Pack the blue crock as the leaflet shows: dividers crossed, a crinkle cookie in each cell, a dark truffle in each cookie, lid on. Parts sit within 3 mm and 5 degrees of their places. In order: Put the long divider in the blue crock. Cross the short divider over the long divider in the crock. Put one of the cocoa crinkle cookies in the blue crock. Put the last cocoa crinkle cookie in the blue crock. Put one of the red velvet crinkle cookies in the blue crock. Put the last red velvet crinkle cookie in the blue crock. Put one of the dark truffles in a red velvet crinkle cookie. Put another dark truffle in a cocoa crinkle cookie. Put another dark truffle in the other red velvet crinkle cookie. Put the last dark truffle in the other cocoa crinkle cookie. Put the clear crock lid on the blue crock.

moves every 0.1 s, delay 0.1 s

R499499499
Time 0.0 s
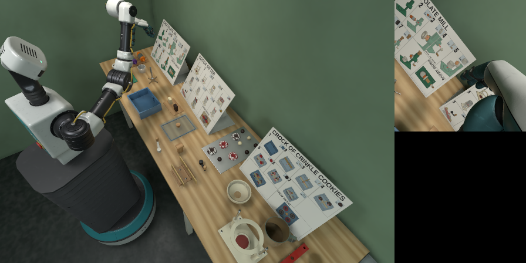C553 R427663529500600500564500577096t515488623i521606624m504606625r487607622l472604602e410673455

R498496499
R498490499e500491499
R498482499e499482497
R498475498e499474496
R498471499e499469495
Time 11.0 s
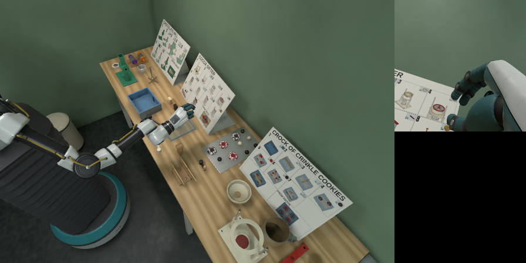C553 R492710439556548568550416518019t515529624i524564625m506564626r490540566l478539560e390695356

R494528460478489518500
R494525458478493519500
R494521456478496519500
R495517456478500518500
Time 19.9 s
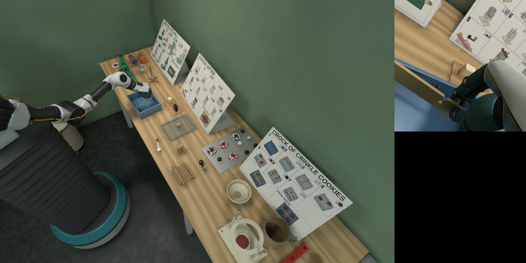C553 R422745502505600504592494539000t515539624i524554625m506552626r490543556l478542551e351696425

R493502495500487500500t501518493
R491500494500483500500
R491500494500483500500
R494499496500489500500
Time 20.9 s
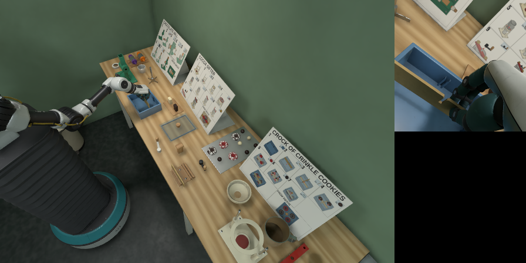C553 R419746500504600504580494560000t515539624i524554625m506552626r490543556l478542551e350701420

hold
hold
R499499500
hold
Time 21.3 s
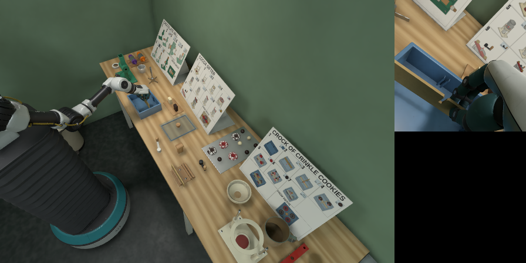C553 R420746500504600504580494560000t515539624i524554625m506552626r490543556l478542551e350701419

hold
hold
R498500499501499500500
R498502500
R498504500
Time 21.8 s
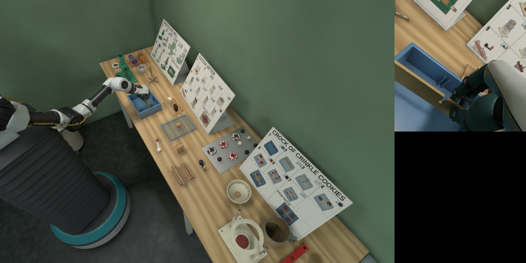C553 R420747500504600505580494560000t515539624i524554625m506552626r490543556l478542551e350701419

R499504500
R499504500
R499504500
R498504500
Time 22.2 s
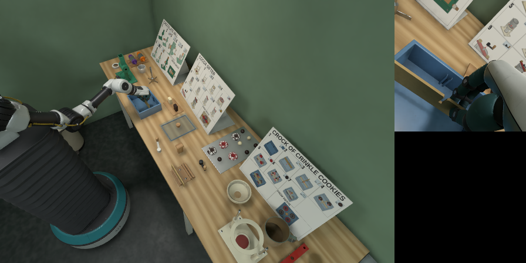C553 R420749500503600505580494560000t515539624i524554625m506552626r490543556l478542551e350701419

R498504500
R498505499
R499504499
R499504499
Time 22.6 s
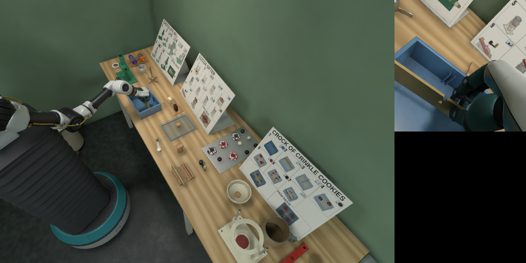C553 R419751500503600505580494560000t515539624i524554625m506552626r490543556l478542551e350701419

R499504500
R499504500
R499504500
R499504500
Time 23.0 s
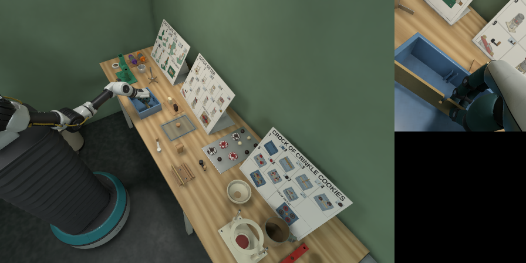C553 R420754500503600505580494560000t515539624i524554625m506552626r490543556l478542551e350701419

R499504500
R499504500
R499504500
R498504499
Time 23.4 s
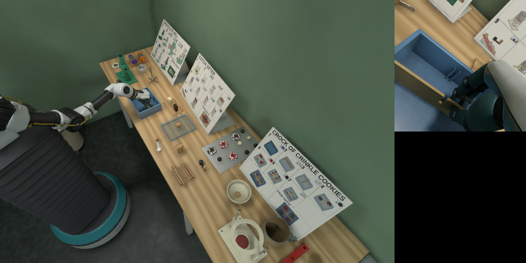C553 R420756500503600505580494560000t515539624i524554625m506552626r490543556l478542551e351701419

R498503499
hold
hold
R499498500
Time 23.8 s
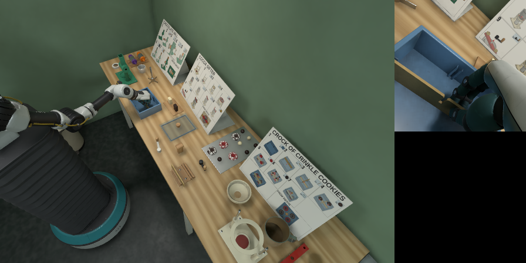C553 R420758500503600505580494560000t515539624i524554625m506552626r490543556l478542551e351701419

hold
Rt500514495i498493497m499493496
Rt500505499i499498499m500497499
Rt500499500i500501500m500501500
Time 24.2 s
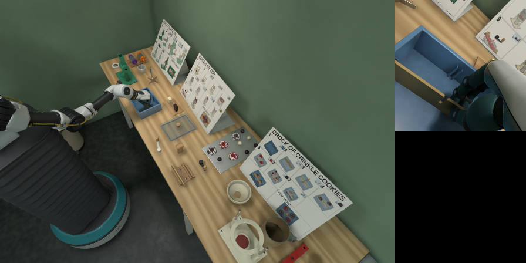C553 R420758500503600505580494560000t515539624i524554625m506553626r490543556l478542551e351701419

Rt500497500i500503500m500503500
Rt500495500i500505500m500505500
Rt500494499i500506500m500508499r500500503l501498502
Rt500497499m500506499r500499504l500499503
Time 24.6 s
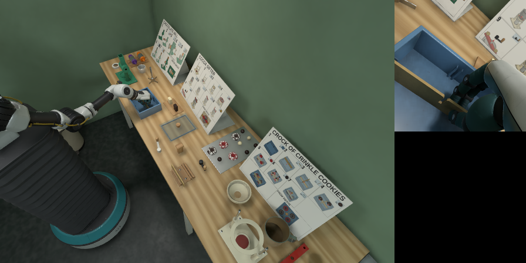C553 R420758500503600505580494560008t515535625i524558625m506557626r490543556l478542551e351701419

Rt500499500i500502500m500503500r500498507l501498506
Rr500499504l500499503
R499496500r500500503l501498503
R499492500r500500502l501499503
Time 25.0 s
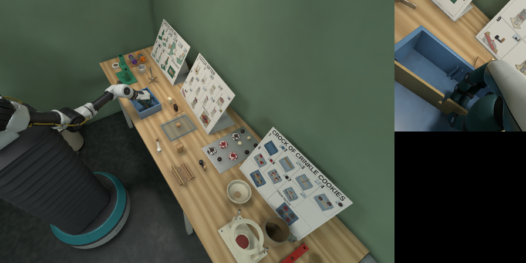C553 R420758500503600505580494560014t515532624i524561625m506561626r490541562l478539556e351701419

R499486500
R498481499r500500502
R498477499r500500502
R498474500
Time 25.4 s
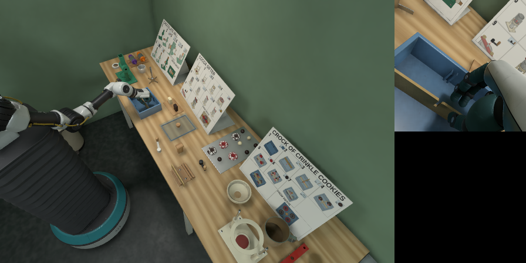C553 R420751500503600505580494560013t515533625i524561625m506561626r490541565l479538559e350701418

R499473500r500499501
R499474500
R499482500
R499491500
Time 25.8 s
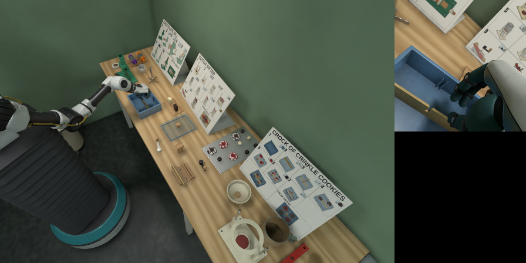C553 R420743500504600506580494560013t515533625i524561625m506561626r490540566l479538559e350701419

hold
hold
R505498489500501500500t500497500i500503500m500503500
R512498477500503500500
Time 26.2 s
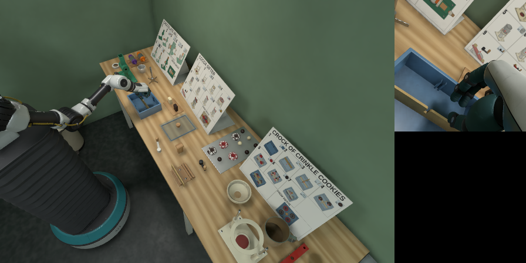C553 R420742500503600505580494560014t515532625i524561625m506561626r490540566l479538559e350701419

R519499464500505500500
R521499458499505500500
R524498452499505500500
R524498450499505500500
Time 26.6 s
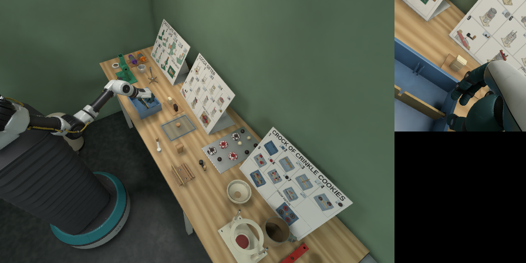C553 R427742485504600505583494555019t515530625i524564625m506564626r490540566l479538559e352705411

R524499448
R524499448499503501500
R524498447
R525498447
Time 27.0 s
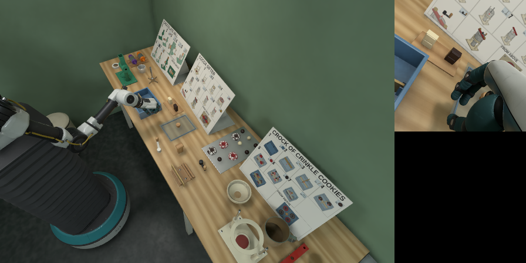C553 R437742465503600504586495551019t515530625i524564625m506564626r490540566l479538559e359710396

R524498448500499500500
R525498448499498500500
R527498449499497500500
R529498450499497501500
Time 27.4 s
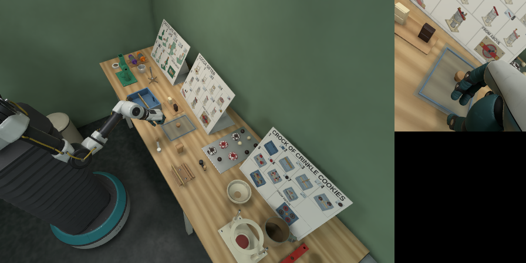C553 R448742442503600503585496553019t515530625i524564625m506564626r490540566l479538559e372709370

R529498451500497501500
R529498451500497501500
R530498451
R530498450499498500500
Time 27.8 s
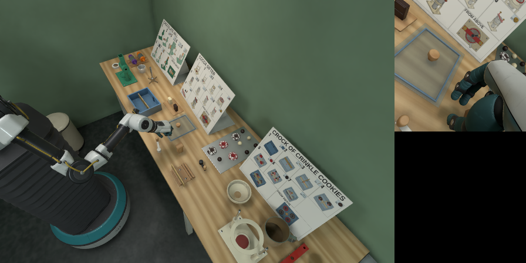C553 R459742424501600503583497556019t515530625i524564625m506564626r490540566l479538559e381702354

R528499450499499500500
R527500449
R524501449500502500500
R521501448500503500500
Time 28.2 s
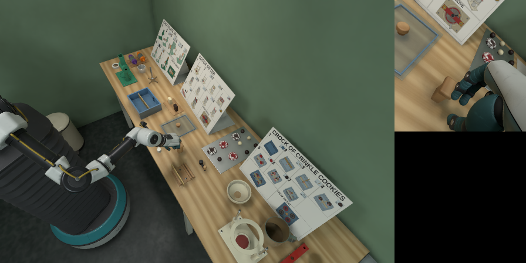C553 R470743404501600502582498557019t515530625i524564625m506564626r490540566l479538559e389687337

R517502447499504500500
R514502448499505500500
R511504453499505500500
R508505459499505500500
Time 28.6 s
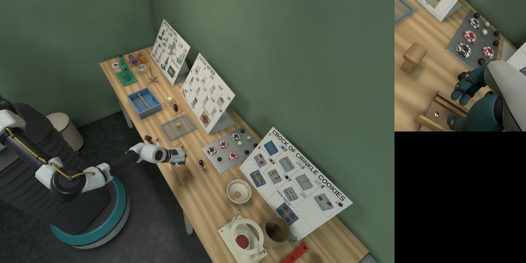C553 R477745381501600501586499552019t515530625i524564625m506564626r490540566l479538559e395667324

R505506468499504500500
R503506476499503501500
R501504487499502501500
R499501495
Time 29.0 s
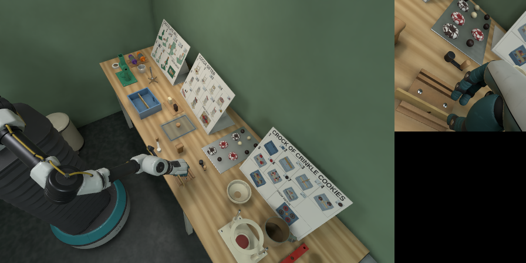C553 R479747371500600500588500548019t515530625i524564625m506564626r490540566l479538559e395663322

hold
hold
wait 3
R497497502
hold
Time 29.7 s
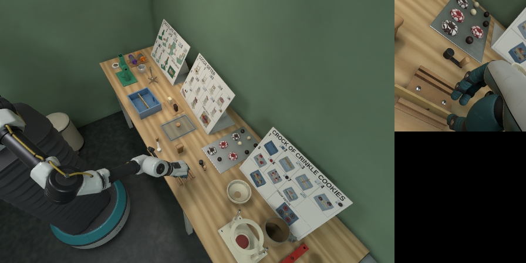C553 R479748371500600500588500548019t515530625i524564625m506564626r490540566l479538559e395664322

hold
hold
R499506500500497499500
R500515499500495499500
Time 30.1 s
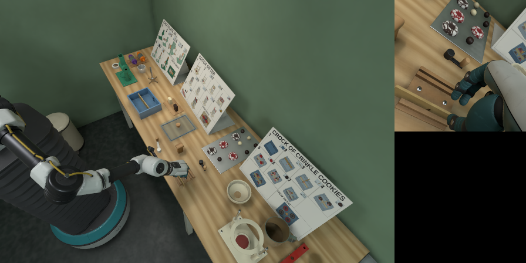C553 R479748371500600500588500548019t515530625i524564625m506564626r490540566l479538559e395663322

R499521500
R499520501
R498515502
R498509501
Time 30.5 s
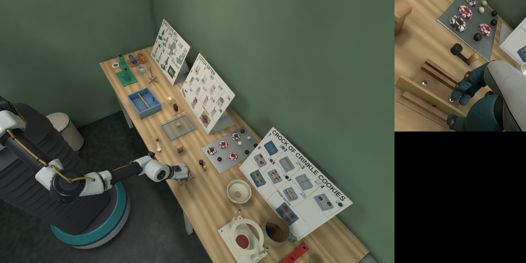C553 R479757371500600500586500551019t515530625i524564625m506564626r490540566l479538559e391676327

R498503501
hold
R498498501500500500500
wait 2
R499498500t500506500i500495500m500494500
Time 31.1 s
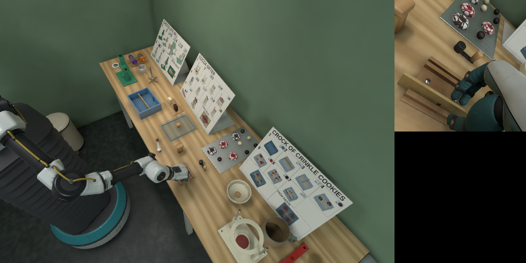C553 R479758371500600500586500552019t515530625i524564625m506564626r490540566l479538559e391678327

hold
Rt500506500i500495500m500494500
Rt500505500i500495500m500494500
Rt500505500i500495500m500494500
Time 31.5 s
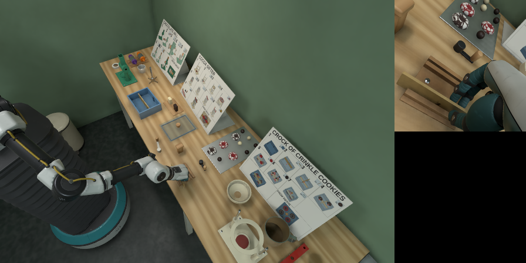C553 R479758371500600500586500551007t515536625i524558625m506558626r490540566l479538559e391678327

Rt500505500i500495500m500494500
Rt500501500i500494500m500498499
Rt501507497i499497498m499496497r500500499l500501500
Rt501515494i498495497m499493496r500500497l500501498
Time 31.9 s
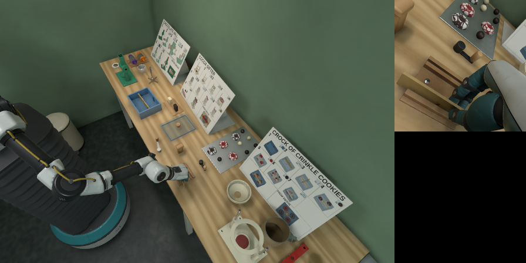C553 R479758371500600500586499551001t515537625i524553626m506553626r490540566l479539559e391678327

Rt502521491i498494496m499491495
R499494501i498493497r500500497l501500497
R499486501t502518493r500500497l501500498
R499474501500499500500i498492497r500500497l501500498
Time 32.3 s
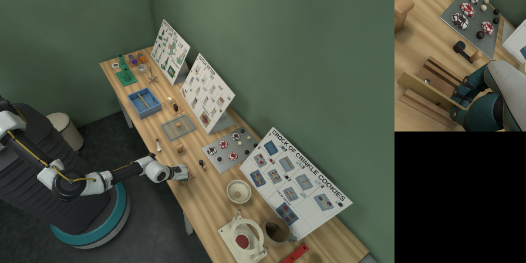C553 R479756371500600500586500551000t515540624i523554625m506554625r490540562l479539556e391676326

R500465503500498500500r500500497l500500498
R502461514500495500500
R505463530500493500500r500500497l500500498
R507468543500491500500
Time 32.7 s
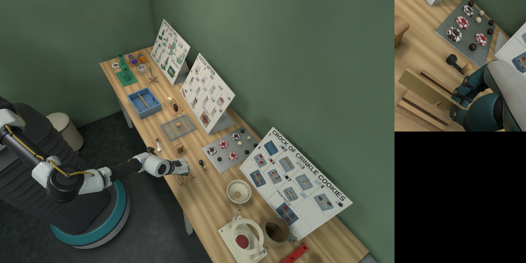C553 R481743376501600500583499556000t515540624i523554625m506553625r491540559l479539554e397663324

R505477551500490500500
R498486555500489500500r499501499l500501499
R488493556500488500500
R476496552500487500500
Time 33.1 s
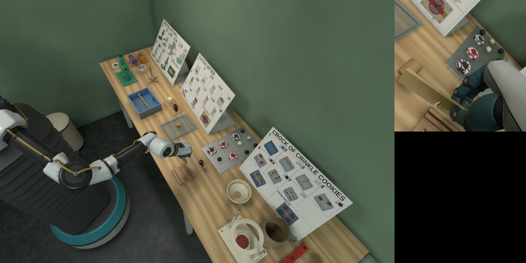C553 R481737396500600500574499568000t515540624i523554625m506553625r490540557l479540552e397676335

R465498547500486500500r500501499l500501499
R458498542500485500500
R455498538500485500500
R456498538500484500500r500502499l500501499
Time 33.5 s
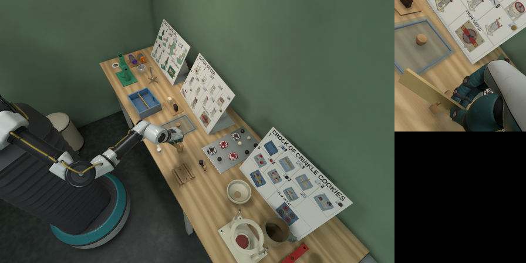C553 R469737412500600500561500579000t515540624i523554625m506553625r490541557l478541551e395683339

R458499542500484500500
R463499546500484500500
R467498550500484500500
R471498551500484500500
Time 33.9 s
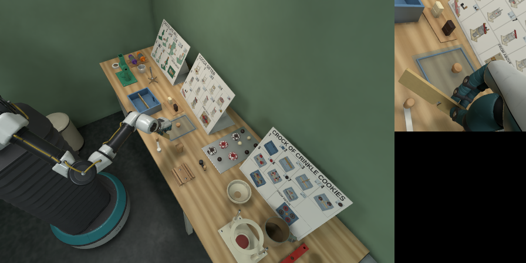C553 R454737429501600500542500591000t515540624i523554625m506553625r490543556l478542551e390692347

R472498550500485500500
R473499546500486501500
R474498540500487501500
R477498532500489500500
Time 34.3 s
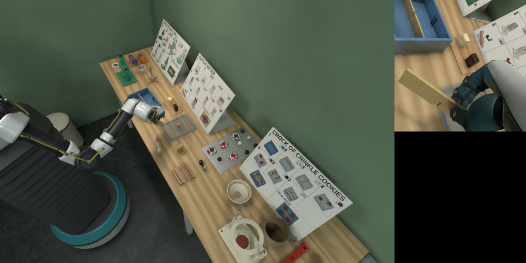C553 R442737450500600500521500598000t515540624i523554625m506553625r490543556l478542551e383702371

R480498526500492500500
R485498518500494500500
hold
R497498502
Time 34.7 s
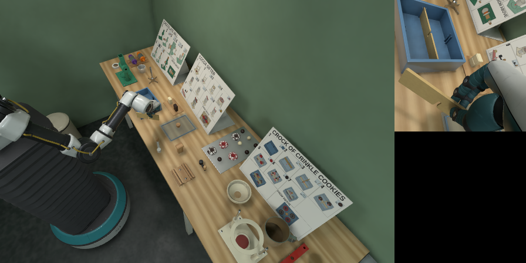C553 R437737458500600500512500599000t515540624i523554625m506553625r490543556l478542551e380704379

hold
Rt501517494
hold
hold
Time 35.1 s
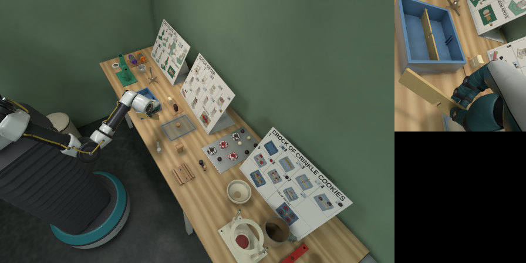C553 R437737458500600500512500599000t515540624i523554625m506553625r490543556l478542551e380704379

hold
R499499499
hold
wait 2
B500499503
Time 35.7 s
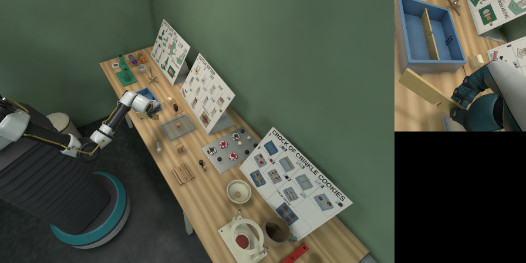C553 R437737458500600500512500599000t515540624i523554625m506553625r490543556l478542551e380704379

B502495513
B504490529
B506485544
B509480557
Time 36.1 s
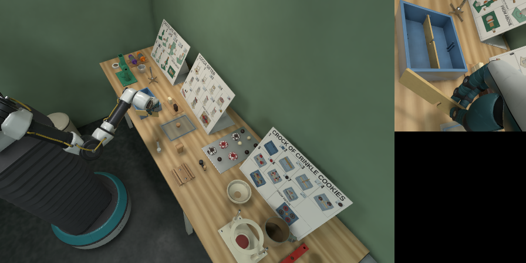C553 R435737465500600500506500600000t515540624i523554625m506553625r490543556l478542551e383704382

B511476566
B511475570
B511475572
B510477568
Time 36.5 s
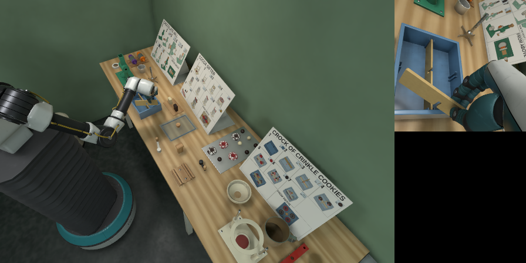C553 R430738490500600500487500599000t515540624i523554625m506553625r490543556l478542551e394704397

B509480559
B507483549
B505488534
B503494518
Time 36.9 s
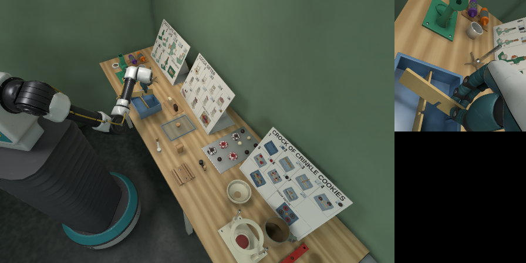C553 R421738510500600500470500596000t515540624i523554625m506553625r490543556l478542551e401704413

hold
hold
hold
hold
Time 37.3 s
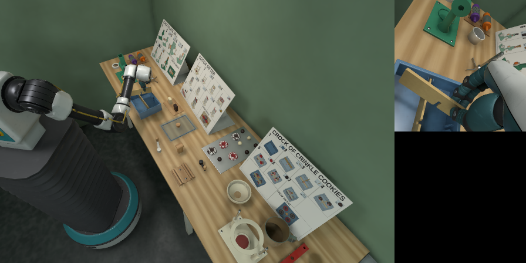C553 R419737511500600500469500595000t515540624i523554625m506553625r490543556l478542551e402704416

hold
Rt500517493m499492496
hold
hold
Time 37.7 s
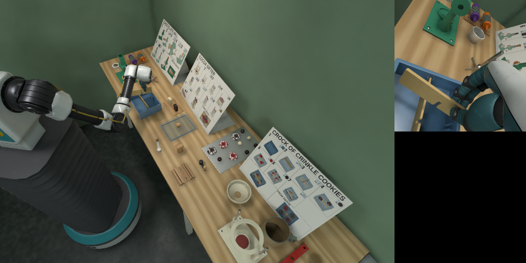C553 R420737512500600500469500595000t514540624i523554625m506554625r490543556l478542551e402704416

R498499499501500500500
R497504496504498501500
R497510494506497502500
R497514495505497502500
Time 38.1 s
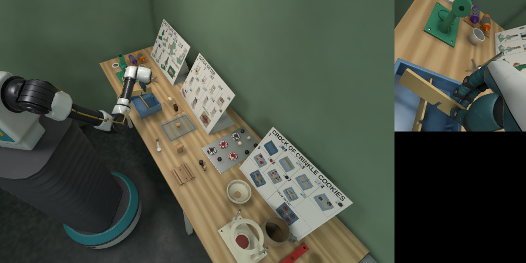C553 R419740511499600504467496594000t514540624i523554625m505554625r490543556l478542551e403704413

R498515497
R499513499
R499510500501499500500
R500505498500492500500
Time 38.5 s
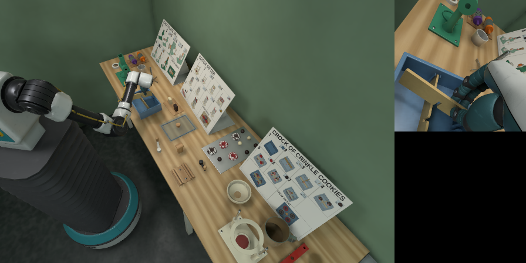C553 R419745510497600506466493594000t514540624i523554625m505554625r490543556l478542551e403705412

R502502495500485500500
R505500494500480500500
R505500494501480500500
R502498496501487500500
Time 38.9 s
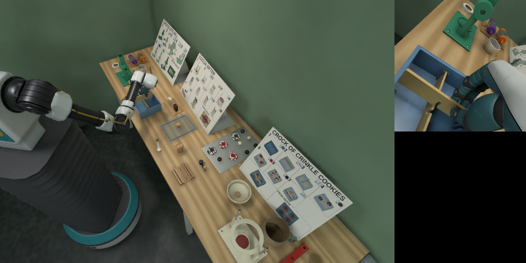C553 R421747509496600506447493585000t514540624i523554625m505554625r490543556l478542551e405703413

hold
R498498499500499500500
R499498499
hold
